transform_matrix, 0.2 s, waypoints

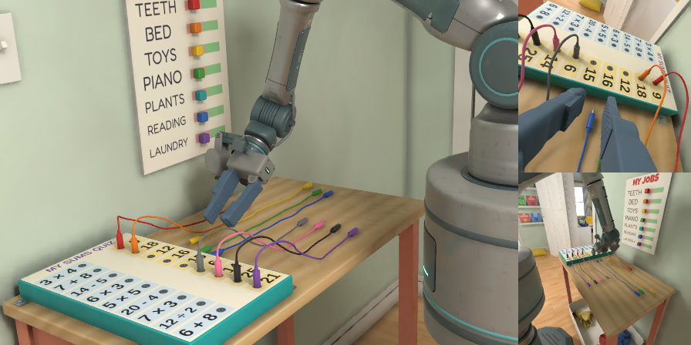R 570 -117 83, 38 66 -65, 90 -44 8, 28. Base. Camera 187 1064 535, 23 -93 -29, -97 -22 -5
matrix: 0.233 0.896 0.379 0.570 0.615 -0.438 0.656 -0.117 0.753 0.080 -0.653 0.083; gripper: 0.028
base: 0.000 0.000 0.000

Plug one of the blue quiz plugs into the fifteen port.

matrix: 0.149 0.895 0.421 0.570 0.501 -0.435 0.748 -0.122 0.852 0.099 -0.513 0.060
